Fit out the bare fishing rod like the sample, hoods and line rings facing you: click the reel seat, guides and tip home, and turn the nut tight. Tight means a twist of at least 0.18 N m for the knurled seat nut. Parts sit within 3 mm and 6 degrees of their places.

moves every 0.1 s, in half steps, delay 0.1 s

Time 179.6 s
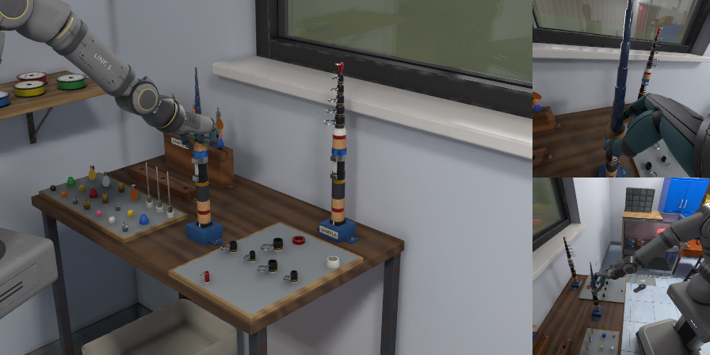C522 R470628618496579562600500507022t512515604i512564605m505537562e404542544

R515502454498504499500
R529516454496508500500
R550536460493516501500
R571556468491522500500
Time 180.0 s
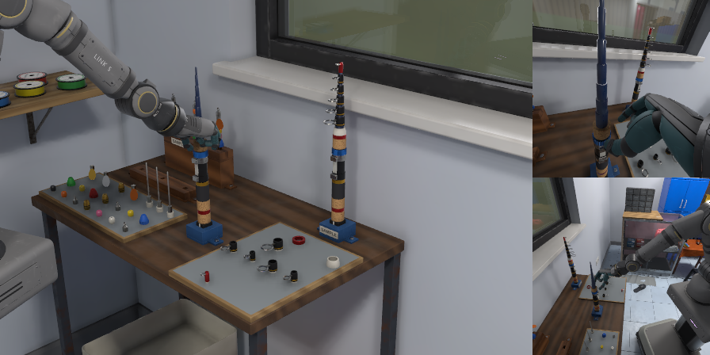C522 R473628612498579561600499505022t512515604i512564605m505537562e405541541

R586568479488524501500
R593572487488524501500
R597572492487524500500
R598572494487524500500
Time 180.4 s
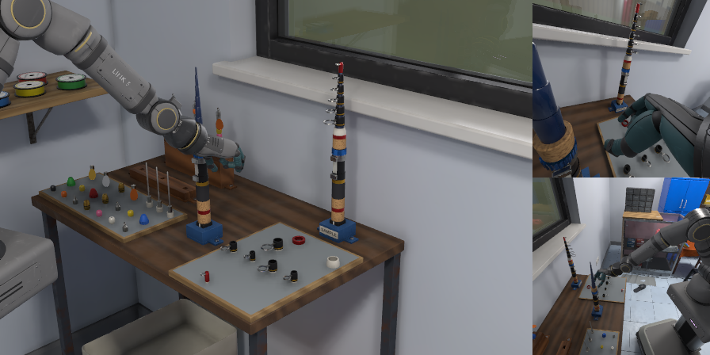C522 R486639607504583556600500492022t512515604i512564605m505537562e410548549

R599570497487522500500
R600570495488520501500
R592570493490516502500
R579570494490512502500
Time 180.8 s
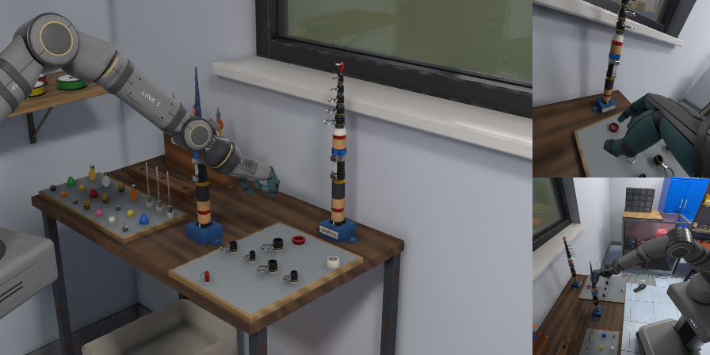C522 R502650606510587549598500480022t512515604i512564605m505537562e417565560

R554564495495508502500
R529554496
R511534496500504500500
R503516499
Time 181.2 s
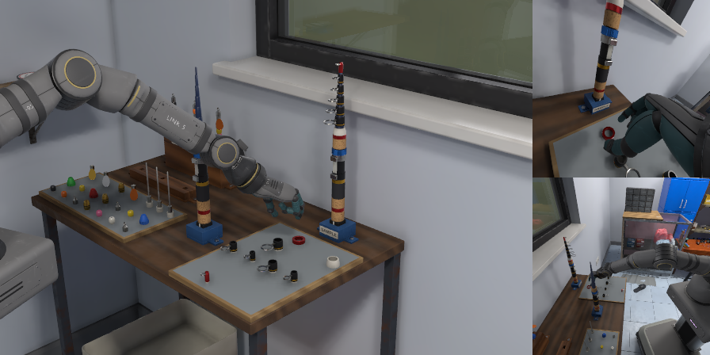C522 R515663604512589544596501473022t512515604i512564605m505537562e423580562

hold
hold
hold
R516508503
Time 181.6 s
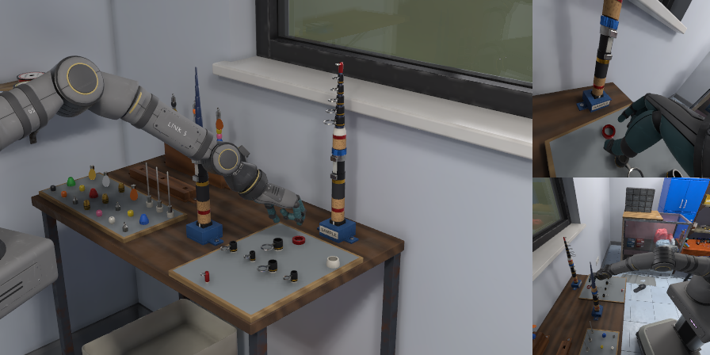C522 R515665604512589544596500472022t512515604i512564605m505537562e423582563

R531520509499498497500
R534534508
R526542506
R512542503
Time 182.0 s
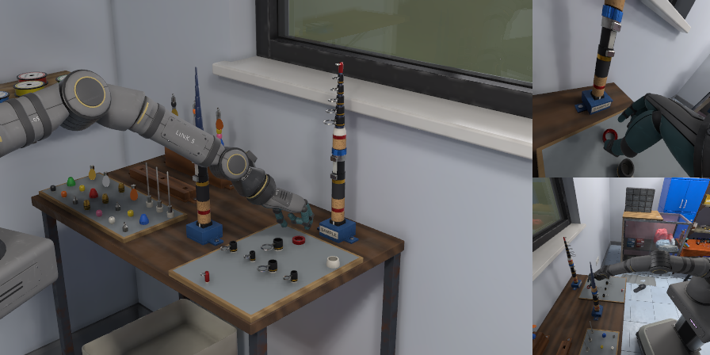C522 R520669605513589543596499473022t512515604i512564605m505537562e426588562

R506538501
R502528501
R500520500
R500512500
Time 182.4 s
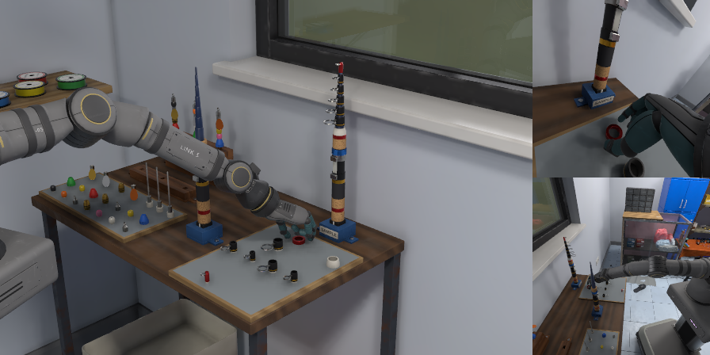C522 R521676606513589543596499473022t512515604i512564605m505537562e428595561

hold
hold
Rt500501500
Rt500503500i500497500
Rt500505500i500495500
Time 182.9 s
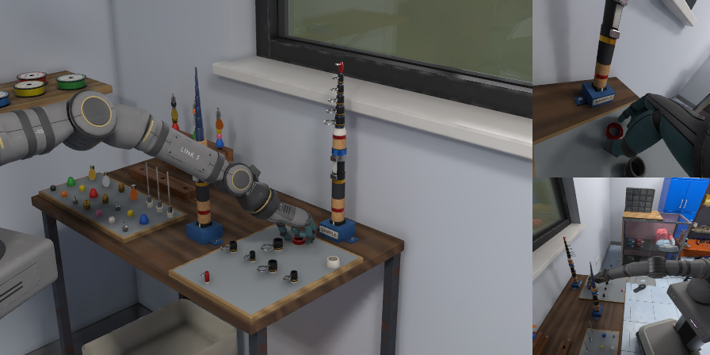C522 R521676606513589543596499473022t512515604i512564605m505537562e428596561

Ri500495500
Rt500505500i500495500
Rt500505500i500495500
Rt500505500i500495500
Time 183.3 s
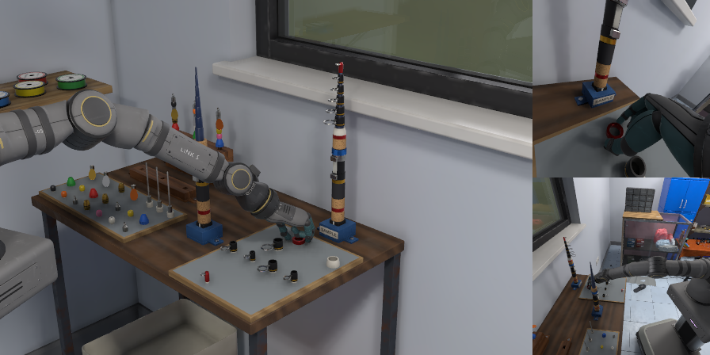C522 R521676606513589544596499473018t513517605i513558605m505537562e428596561

Rt500506500i500495500
Rt500506500i500494500
Rt500504499i500498499
Rt501508498i501495498m500500499
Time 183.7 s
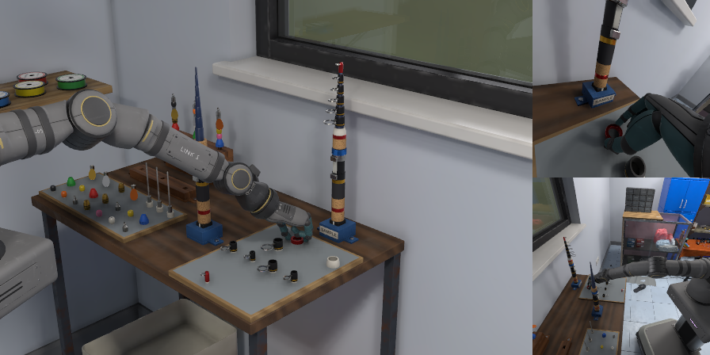C522 R521676606513589544596499473015t513517605i513554606m505537562e428596561

Rm500500497
Ri501495499
R501504498500500500500t500508499m500500497
Rm500500497
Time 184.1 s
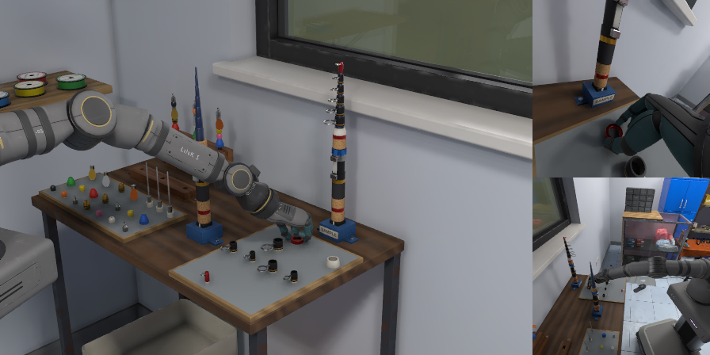C522 R521676606513589544596499473015t513518605i513554605m505537560e428596561

hold
hold
R500490500m500500498
R499474497500498500500
R495444496500492500500
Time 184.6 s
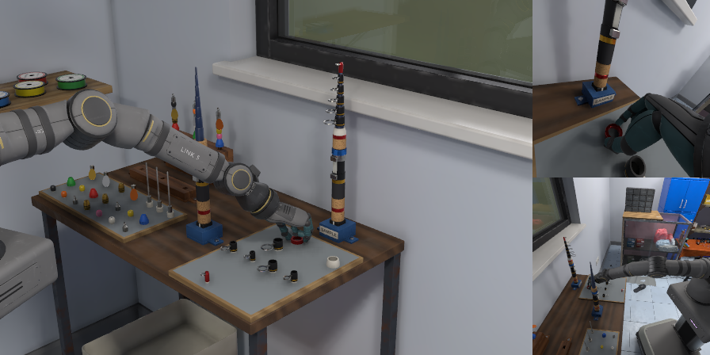C522 R521676606512589544596500473014t513518605i513554605m505537557e428596561

R491420491500486500500t500506499i500496499
R485394490500480500500m500500501
R475380492500474500500
R470368494500472500500
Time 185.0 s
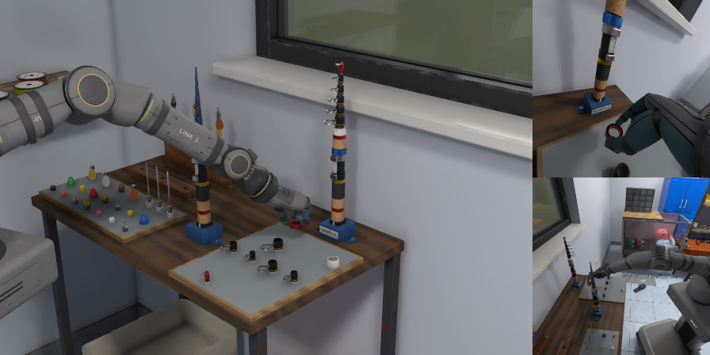C522 R520667605510589544598500478014t513519605i513554605m505537556e429582558

R466366497500472500500
R464366500499474502500e486400433
R462366504499478502500i501494499e479412439
R459368507499480502500t500507499
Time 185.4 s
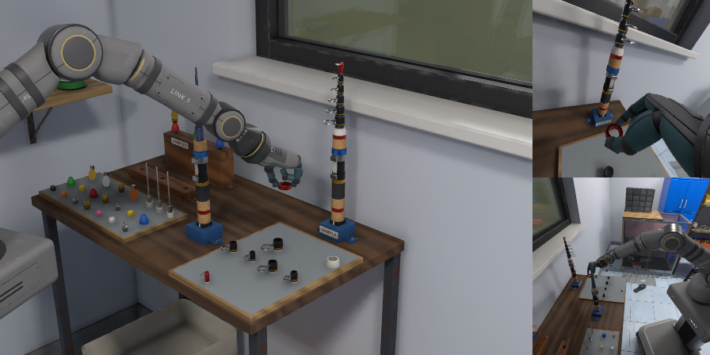C522 R513642604503589546600499496014t513519605i513555605m505537557e427562548

R455370511500482500500i501493498
R451374514500482500500m500500499
R447376519500484500500
R443378521499486502500t501506499i501495499
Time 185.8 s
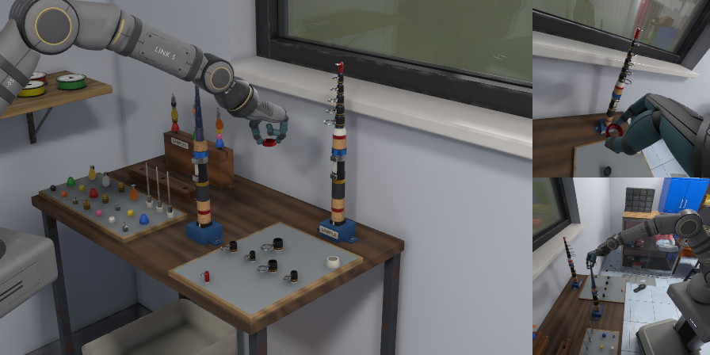C522 R506619606498589545600499507014t512519605i513554605m505537556e421549539

R434382526499488502500
R429388528499488502500m500500501
R423392530500490500500i500495499
R415400532500490500500t500505499
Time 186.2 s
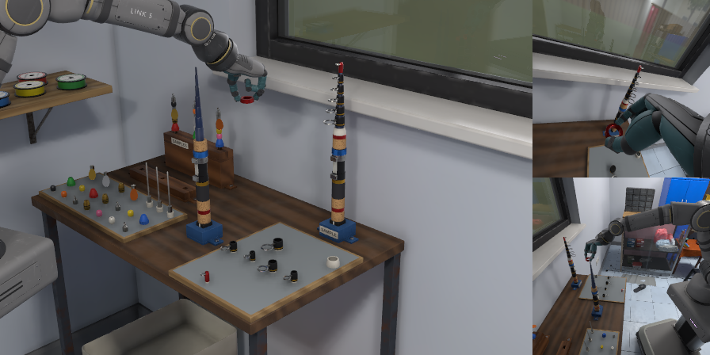C522 R496600609494589545599499514014t513519605i513555606m505537556e412541535

R408412533500490500500
R409434532500488500500
R420460528500490500500
R441490520499492502500
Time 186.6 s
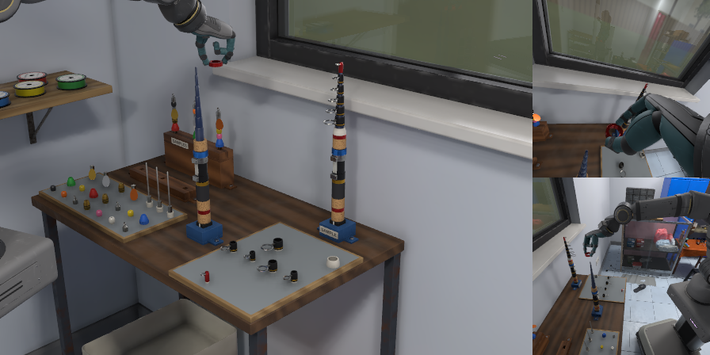C522 R479582616491589544598499521014t513519605i513555606m505537557e402536532

R463510513
R483514507
R495510502
hold
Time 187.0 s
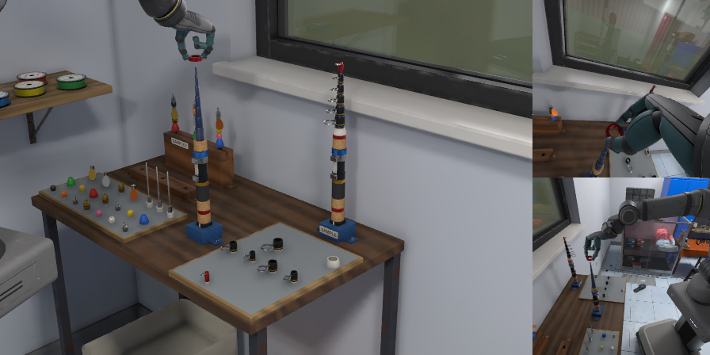C522 R471582618489589544597500524014t513519605i513555606m505537557e399535531

hold
hold
R496506500
R494516499
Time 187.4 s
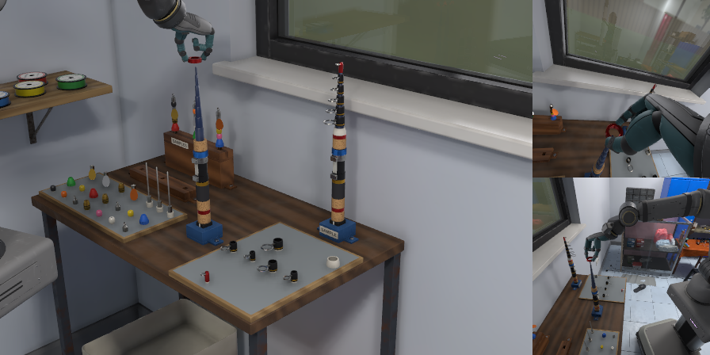C522 R471582618489589544597500524014t513519605i513555606m505537557e399535531

R494536499
R497556501
R502580501
R504600502
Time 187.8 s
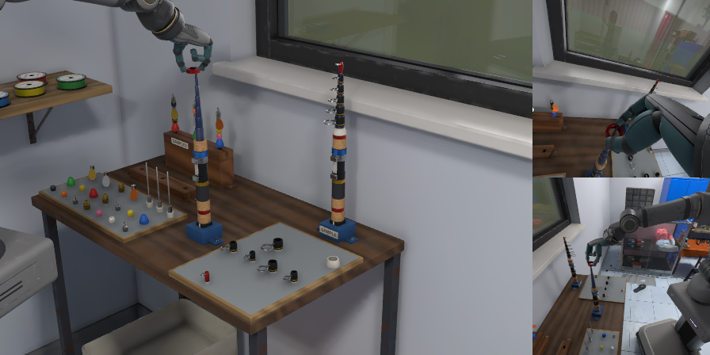C522 R469589618489589544597500524014t513519605i513555606m505537557e399535531

R504612500
R502616501
R502606501
R502592501
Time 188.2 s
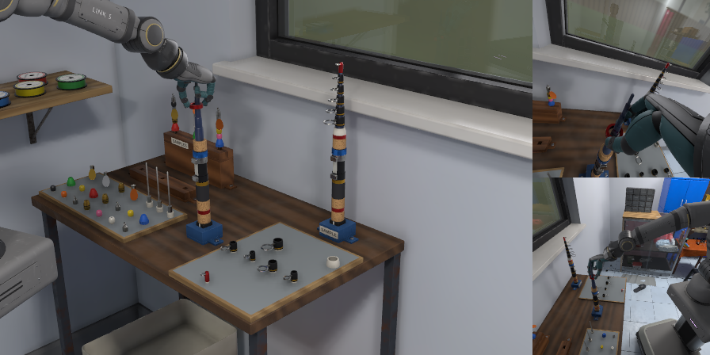C522 R470606619489589544597500524014t512519605i513555606m505537557e402537535

R503572499
R503554499
R503538499
R502526501t501504500i501496499
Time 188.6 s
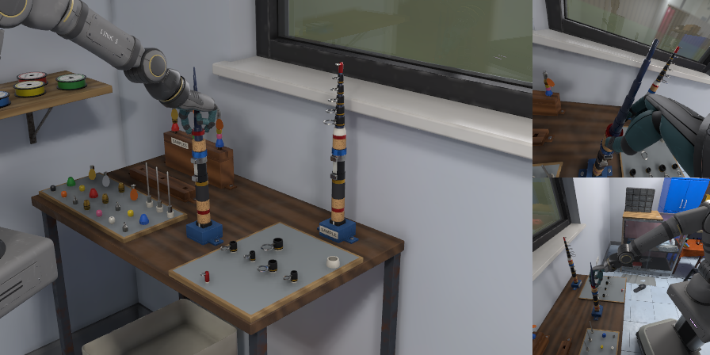C522 R470621619489589544597500525014t512519605i513555606m505537557e405540539

R500516500t500501500i500498500
Rt500499500i500501500
Rt500499500i500501500
Rt500498500i500502500
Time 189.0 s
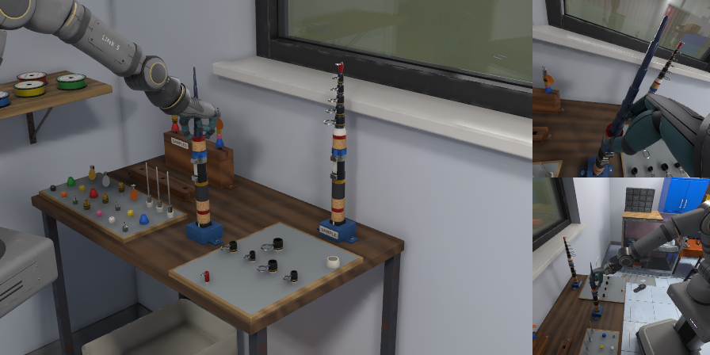C522 R470623619489589544597500524015t513518605i513556606m505537557e406541541

Rt500497500i500503500
Rt500495500i500507500m500500501
Rt500497500m500500502
Rt500500499
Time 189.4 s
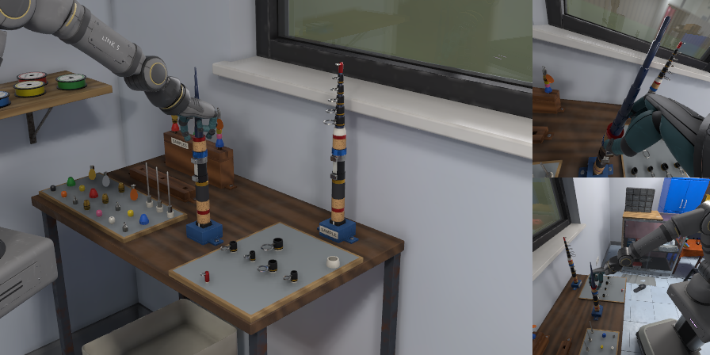C522 R470624619489589544597500524022t512514605i513561606m505537557e406541541

Rt500501500m500500504
Rt500501500
Ri500500499m500500503
hold
hold
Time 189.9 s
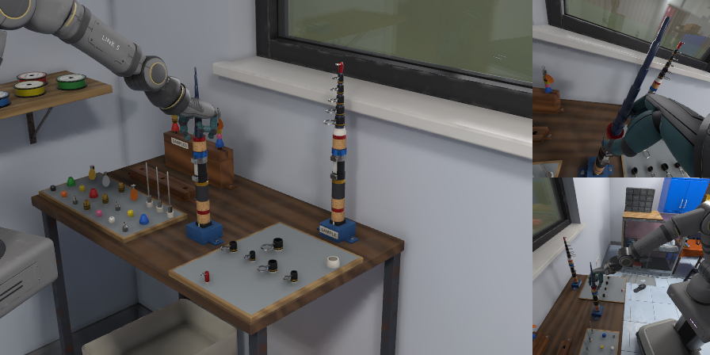C522 R470624619489589544597500524022t513515605i513563605m505537562e406541541

hold
R506496483
R516496463t500502500i500499501
R536504440502504501500t500505499i500497500
R556518425502508501500t500501500i500499500
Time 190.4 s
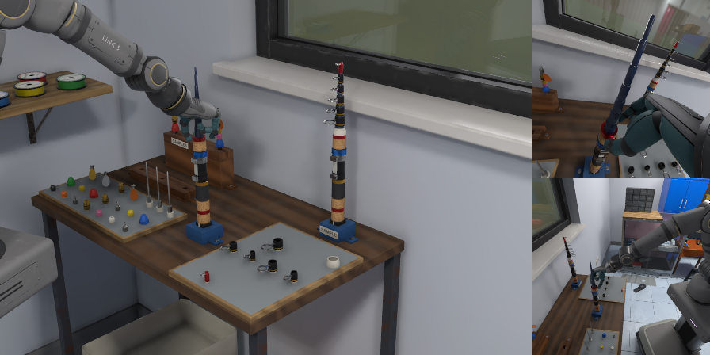C522 R472623615489589544597500524021t513516605i513563606m505537562e406540539

R576534421502512501500
R590546424502514501500
R598554430503518499500
R605558435503520499500
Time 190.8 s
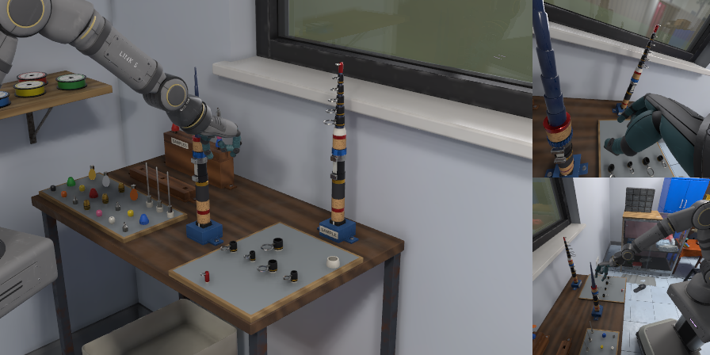C522 R482628603491589545598500519020t513517605i513562605m505537562e414541533

R605562440503520499500
R606564442504518502500
R605566444504516502500
R606566447503516499500
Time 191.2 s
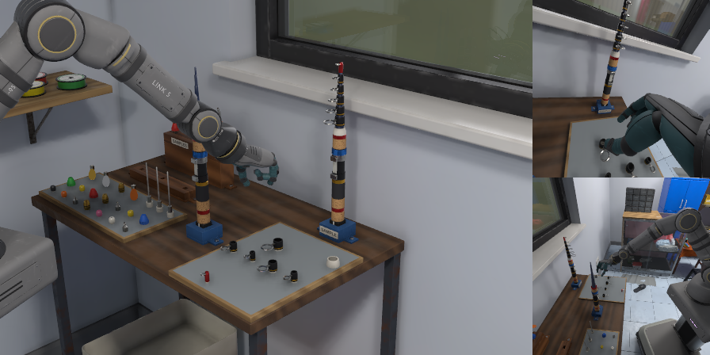C522 R503640591497588548600500506020t512516605i513562605m505537562e427549530

R606568451503514499500
R604570455503510499500
R598572458503506499500
R586572464503502499500
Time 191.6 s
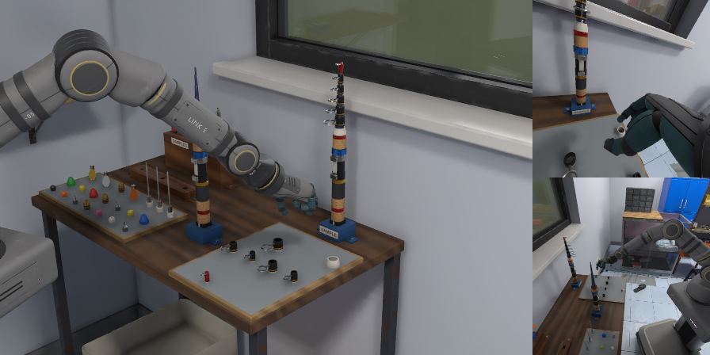C522 R522652582500587549600500499020t512516605i513562605m505537562e439564526

R561568474
R536558484
R516536494
R504516500
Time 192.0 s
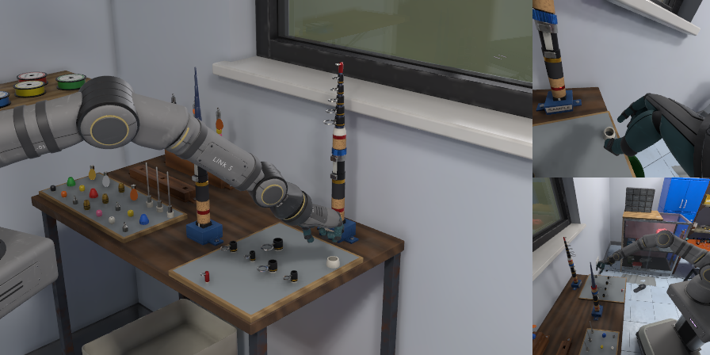C522 R532664577500587550600500498020t512516605i513562605m505537562e447580522

hold
R499500502
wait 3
R497498501
R496498503
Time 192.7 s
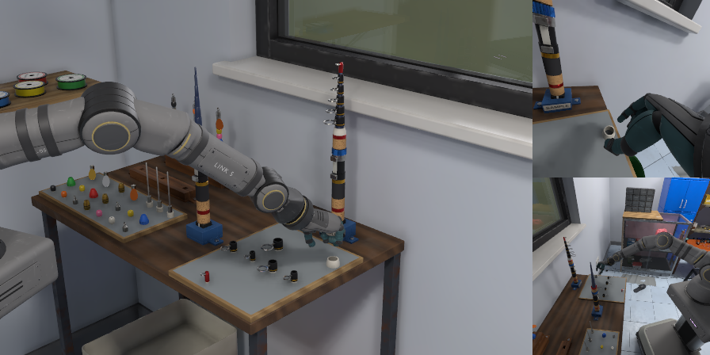C522 R532665577501587550600500498020t512516605i513562605m505537562e447583522

hold
hold
hold
R515510510
R528522516
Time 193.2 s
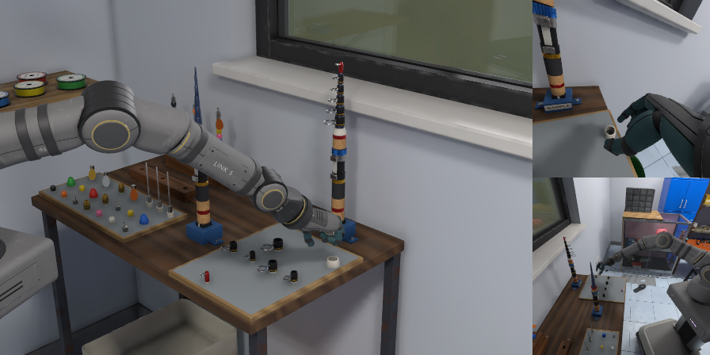C522 R532665578501587550600500498020t512516605i513562605m505537562e447582522

R532536517
R523544513
R511544505
R504538502
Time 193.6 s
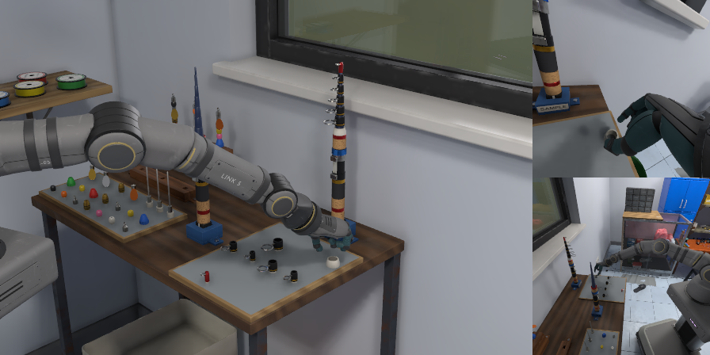C522 R536670580500587550600500498020t512516605i513562605m505537562e448593525

R500530500
R500522500
hold
hold
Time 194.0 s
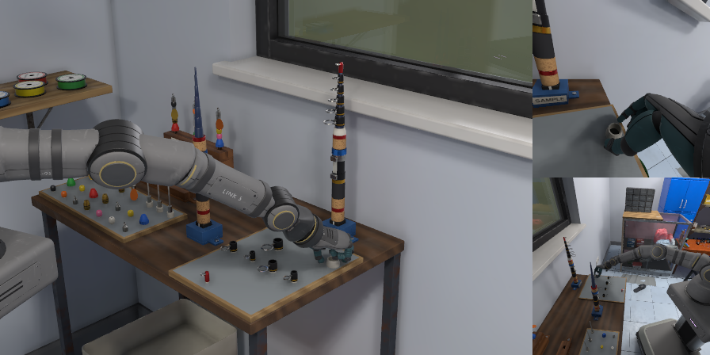C522 R537676580501587550600500498020t512516605i513562605m505537562e448599526

hold
Rt500503500i500498500
Rt500505500i500495500
Rt500505500
Rt500505500i500495500
Rt500505500i500495500
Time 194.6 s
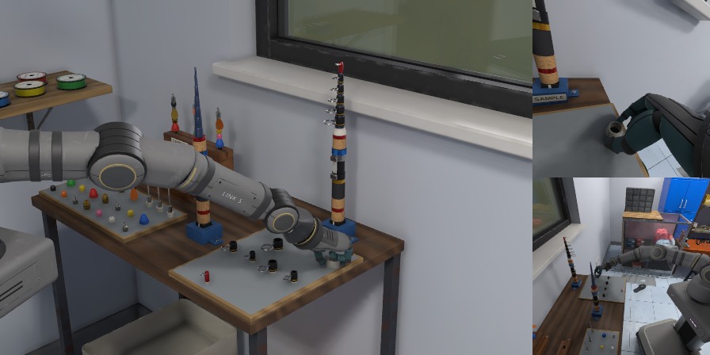C522 R537676580501587550600500498017t513519605i513560605m505537562e448600526

Rt500505500i500495500
Rt500503499i500498499
R499502502t500506498i501495498m500500498
Rt500505499i501496499m500500497
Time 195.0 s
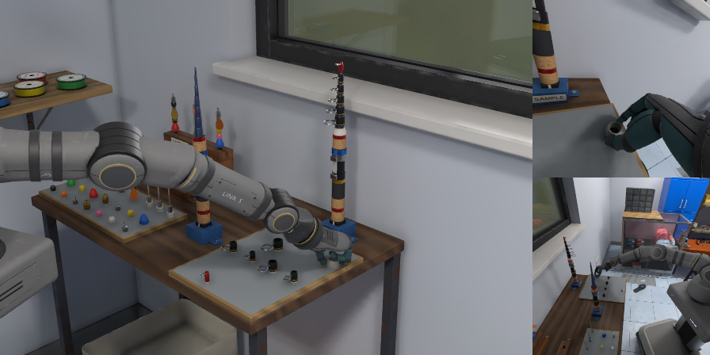C522 R537676580501587550600500498012t513522605i513556606m505537562e448600526

Ri500495499
Rt500505499m500500497
hold
hold
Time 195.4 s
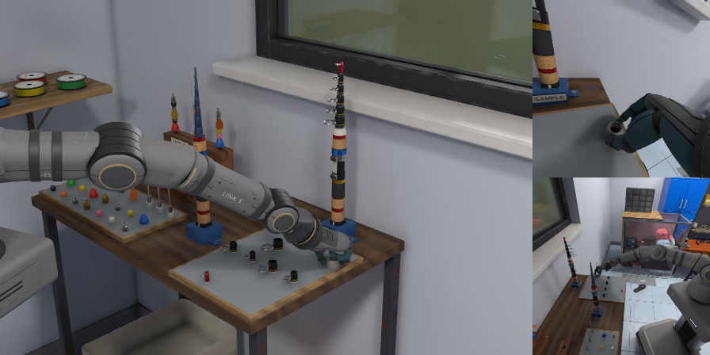C522 R537676580501587550600500498012t513522605i513556605m505537559e448600526

R499488502t500506499i501494499m500500499
R497474501500498500500m500500499
R493448501i501495499
R485428499t500505499
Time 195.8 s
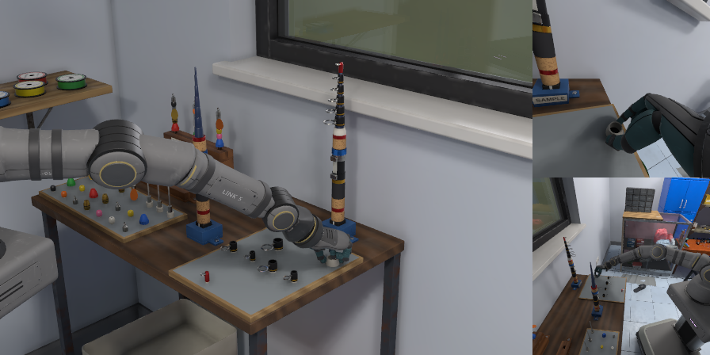C522 R537675581501587550600500499011t513522605i513556605m505537557e448598526

R472404502500498500500
R463390507
R457382510
R453378515
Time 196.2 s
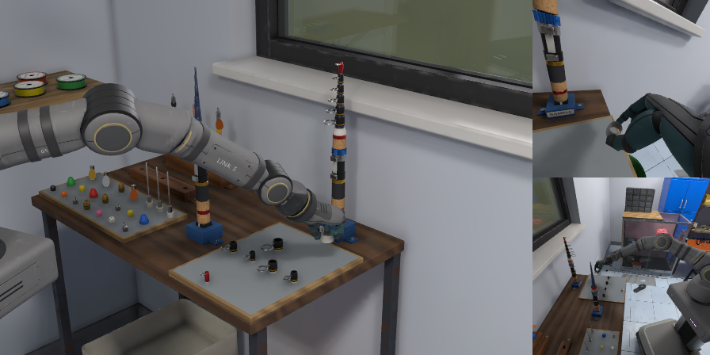C522 R533660581500587550600500500011t513522605i513556605m505537557e447581524

R448380519
R446382525500500500500
R444384528t500506499e439412506
R442386532i500494499e437422507
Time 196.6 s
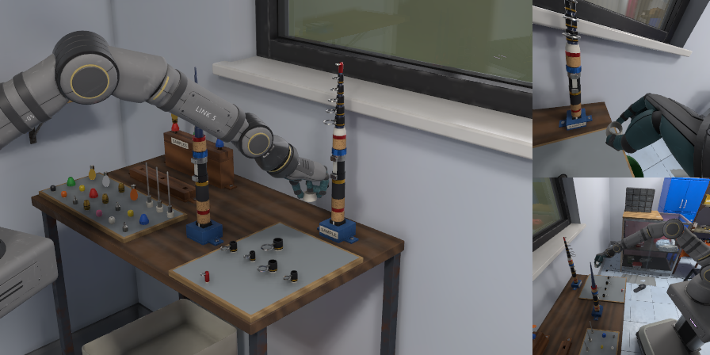C522 R524639584501586550600500500011t513522605i513556605m505537557e438562524

R441388534499502502500m500500499e434430508
R440390537t501506499
R437394543t501505499
R434396546i501495499
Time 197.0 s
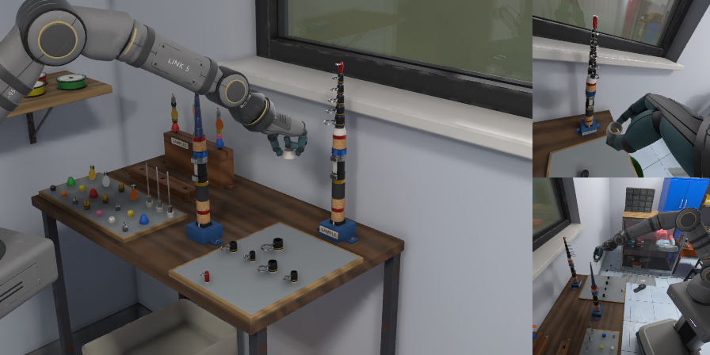C522 R514619590501586550600500499011t512522605i512556606m505537556e427548526

R431400547500498500500m500500501
R429402550500496500500
R426406551500494500500
R423410554500492500500
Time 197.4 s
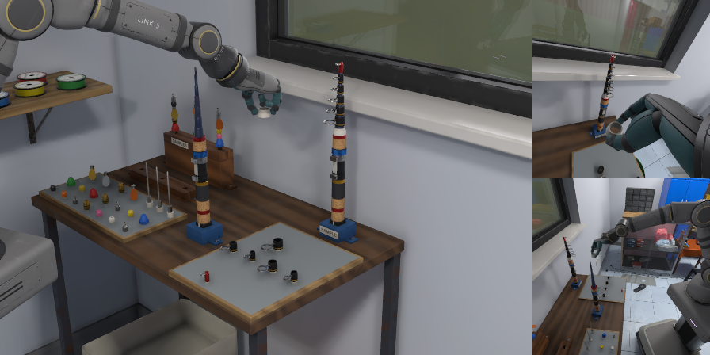C522 R502602598501586550600500499011t513522605i513556606m505537556e415540528

R420414555500490500500
R417420557500488500500
R413430560499482502500
R411442559499476502500
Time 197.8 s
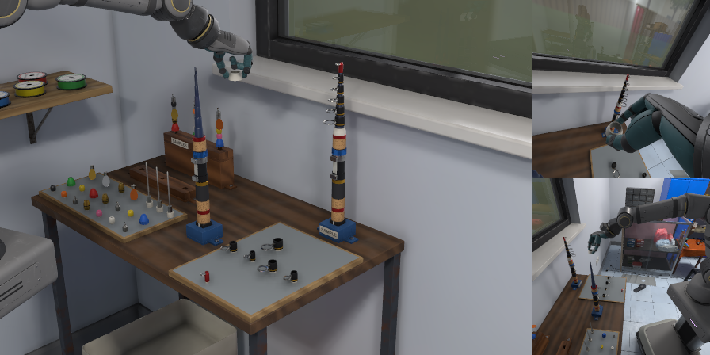C522 R490588606499586550600499504011t513522605i513556606m505537557e406536528

R418464549500474500500
R433488538500474500500
R455510525502480501500
R475524515
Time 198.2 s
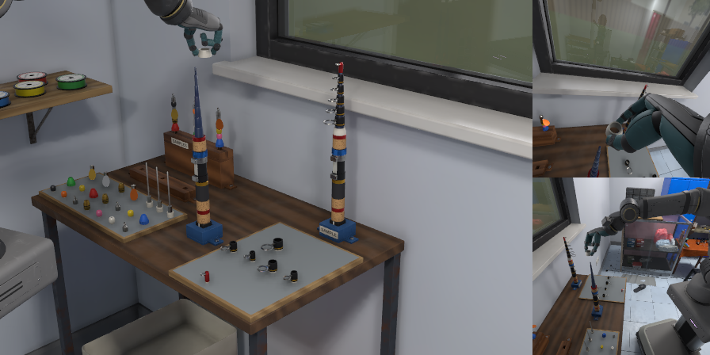C522 R474579617491587549598499519011t513522605i513556606m505537557e402535527

R490520506500494500500
R496512503
hold
hold
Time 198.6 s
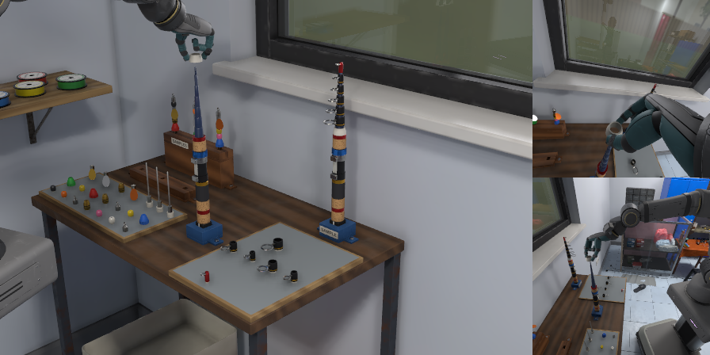C522 R470582619488587549597499524011t513522605i513556606m505537557e401534527

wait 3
R503500499
hold
R503500499
hold
hold
R501512498
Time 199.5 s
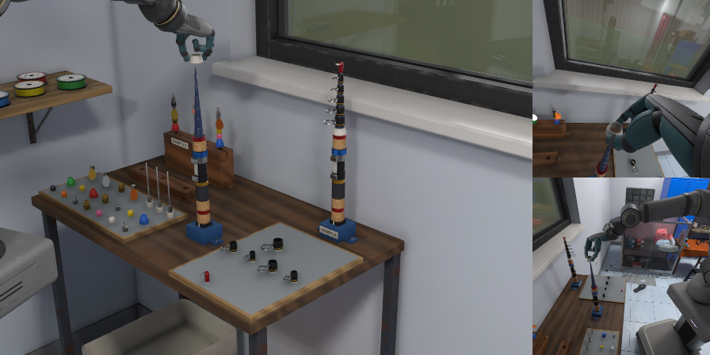C522 R471582618488587549597500525011t513522605i513556606m505537557e402535527

R501526498
R501552498
R503574499
R502602501
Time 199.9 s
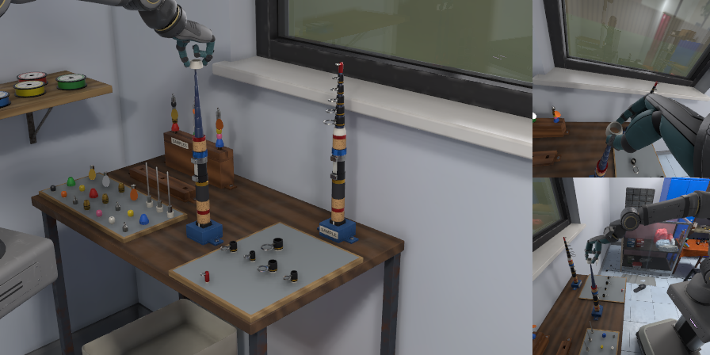C522 R471586618488587549597499525011t513522605i513556606m505537557e402535527

R502618501
R500622500
R500614500
R501592498
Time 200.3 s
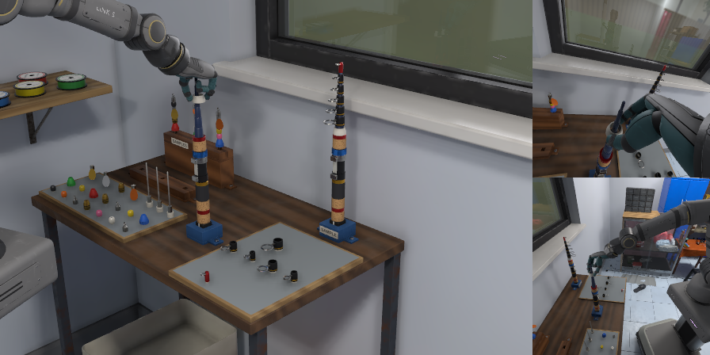C522 R471603618488587549597500525011t513522605i513556606m505537557e405537531

R500570500
R501546498
R500532500t500503499i500496499
R503518499t500501500i500499500
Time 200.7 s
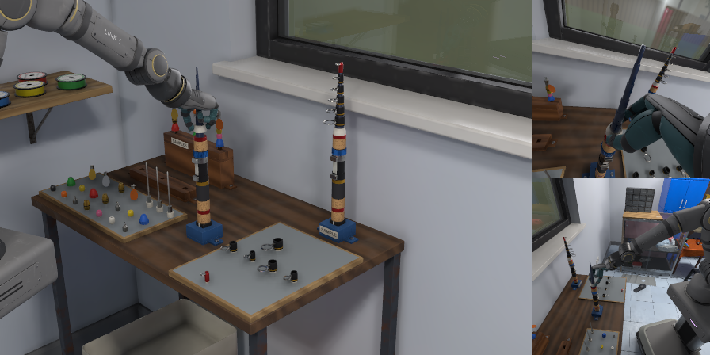C522 R471618618488587549597500525011t513522605i513556606m505537557e408540536

R502508501t500499500i500501500
Rt500499500i500502500
Rt500498500i500502500
R500500500t500498500i500503500
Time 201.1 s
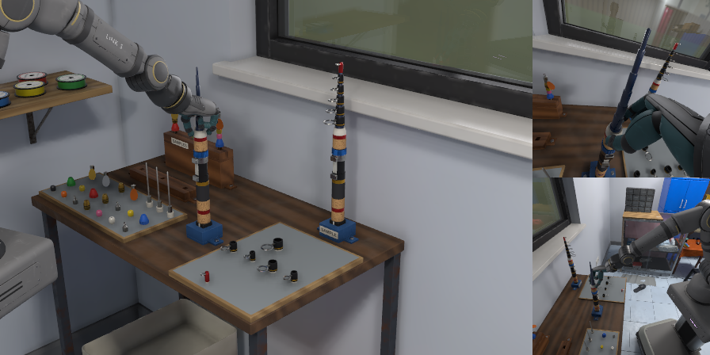C522 R471621618488587549597500525014t513521605i513558606m505537557e408540537

Rt500495500i500505500m500500501
Rt500496500i500504500m500499503
Ri500502500m500500504
Rt500499500m500500504
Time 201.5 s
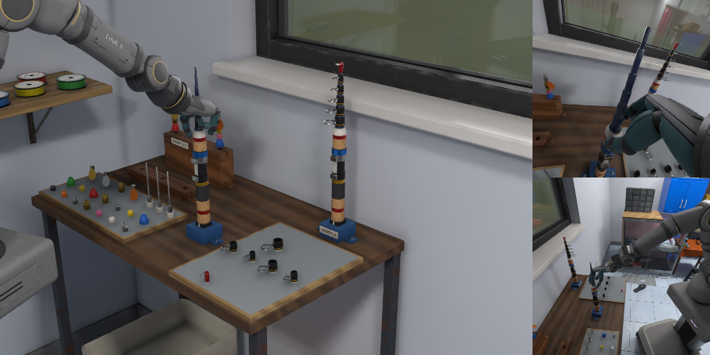C522 R471621618488587549597500525020t513517605i513562606m505537558e408540537

hold
hold
R507498481m500500501
R514496462500502500500t500502500i500498500
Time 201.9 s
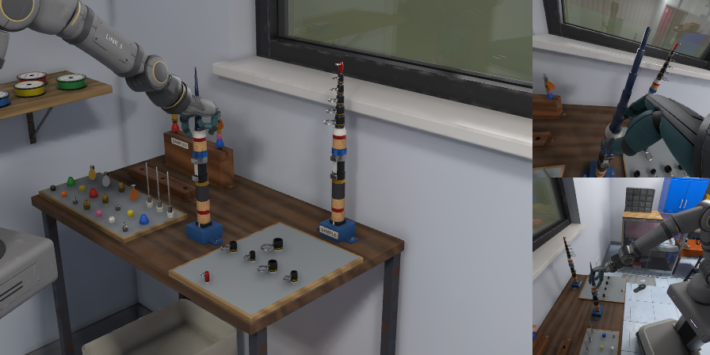C522 R471621618488587549597500525021t513516605i513563606m505536562e408540537

R527502440500508500500t500507499i500494499m500500499
R539516432500516500500t500503500i500497500m500500501
R557546437499526502500i500499500
R573570446499536502500t500499500m500500501
